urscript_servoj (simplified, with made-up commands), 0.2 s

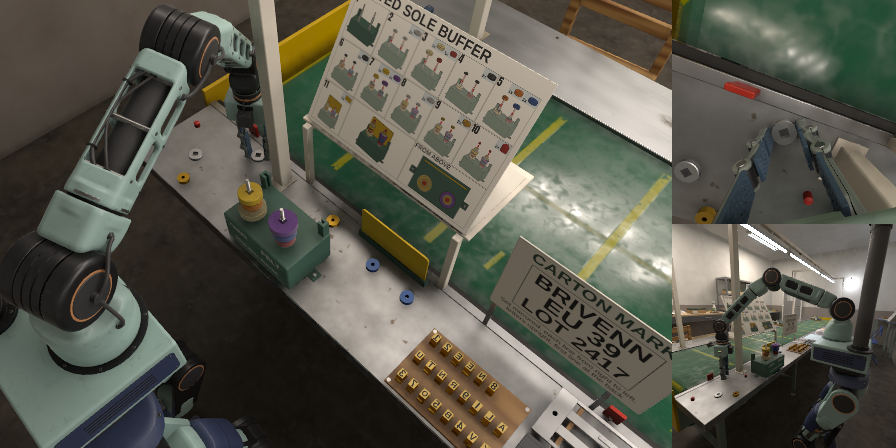R joints -20 64 15 75 -20 43 6, 550 291 25, 1 0 -100, 59 -81 0, 34. Torso joints 397. Base. Camera 36 -508 1060, 40 41 -82, 72 -70 0
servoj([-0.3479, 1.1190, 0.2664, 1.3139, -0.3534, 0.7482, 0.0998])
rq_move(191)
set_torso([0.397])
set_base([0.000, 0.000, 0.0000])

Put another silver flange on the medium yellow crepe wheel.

servoj([-0.3469, 1.0895, 0.2688, 1.3300, -0.3465, 0.7604, 0.1074])
rq_move(210)
